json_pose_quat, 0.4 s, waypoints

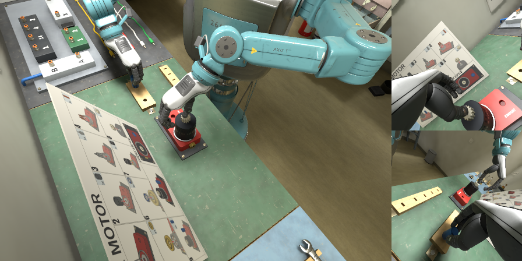R 434 -209 58, 0 0 -100, 43 90 0, 18, tips 15 28 125, 21 61 126, 4 59 126. L 560 14 129, 0 0 -100, -86 51 0, 29, tips 15 -25 124, 24 -69 126, 7 -69 125. Base. Camera 879 171 621, -52 -17 -84, -42 91 8
{"right": {"position": [0.434, -0.209, 0.058], "rotation": [0.001, 0.220, 0.975, -0.001], "gripper": 0.018, "thumb": [0.015, 0.028, 0.125], "index": [0.021, 0.061, 0.126], "middle": [0.004, 0.059, 0.126]}, "left": {"position": [0.560, 0.014, 0.129], "rotation": [0.000, 0.497, -0.868, -0.001], "gripper": 0.029, "thumb": [0.015, -0.025, 0.124], "index": [0.024, -0.069, 0.126], "middle": [0.007, -0.069, 0.125]}, "base": [0.000, 0.000, 0.000]}

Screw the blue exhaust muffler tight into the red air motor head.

{"right": {"position": [0.434, -0.209, 0.057], "gripper": 0.001, "thumb": [0.016, 0.039, 0.122], "index": [0.021, 0.052, 0.124], "middle": [0.004, 0.058, 0.124]}, "left": {"position": [0.560, 0.014, 0.126], "gripper": 0.028, "thumb": [0.015, -0.027, 0.125], "middle": [0.006, -0.069, 0.125]}}
